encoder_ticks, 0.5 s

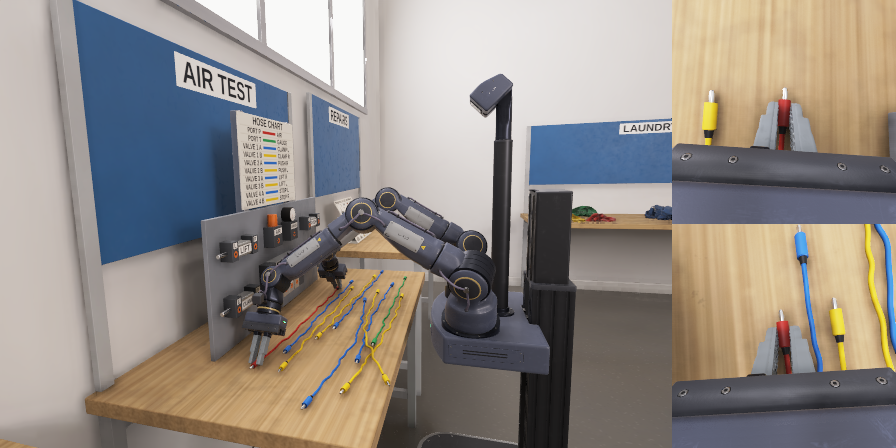R joints -15 62 -18 69 -44 66 121, 590 -275 20, -3 -58 -82, -100 4 0, 12. L joints -11 64 -42 66 -23 49 95, 607 413 16, 3 57 -82, 100 -4 1, 12. Torso joints 468. Base. Camera 98 1299 511, 30 -95 -14, -96 -29 -3
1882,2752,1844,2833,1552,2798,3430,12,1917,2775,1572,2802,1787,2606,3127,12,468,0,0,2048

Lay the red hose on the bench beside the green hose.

1877,2625,1817,2970,1530,2758,3411,0,1793,2691,1535,2951,1771,2609,3176,0,468,0,0,2048
